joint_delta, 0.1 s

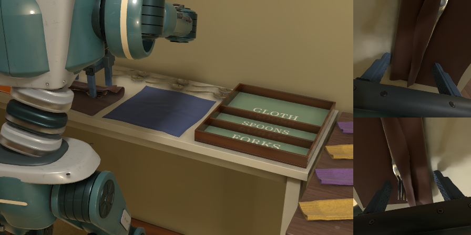R joints 69 9 -91 78 71 -82 -5, 458 10 26, 0 -1 -100, 97 -26 0, 80. L joints 61 29 -76 85 65 -87 -51, 488 132 26, -1 0 -100, -97 26 1, 80. Torso joints 377. Base. Camera -992 -493 719, 87 16 -46, 18 -98 1

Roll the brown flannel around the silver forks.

R493498496493494508497500 L505498481491505518501500 T499 B500500500
